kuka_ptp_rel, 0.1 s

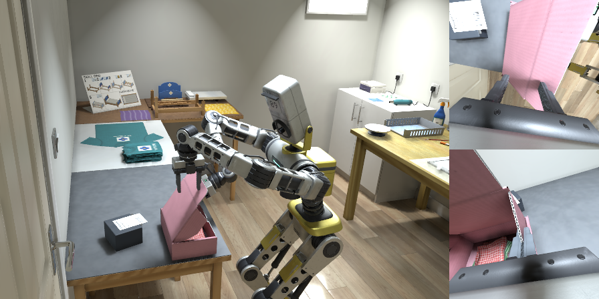R joints 112 18 -123 124 -150 84 124, 489 -50 124, 90 1 -43, 0 -100 -2, 2. L joints 114 20 -92 65 -71 106 -41, 508 115 254, -3 0 -100, -100 -3 3, 62. Torso joints 296. Base. Camera 772 1433 955, -27 -89 -38, -96 27 4

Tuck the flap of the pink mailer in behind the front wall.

R: GRIP(0.0)
L: PTP_REL {A1 -0.54, A2 1.14, A3 -0.05, A4 2.72, A5 -0.06, A6 -0.93, A7 1.41}
L: GRIP(61.7)
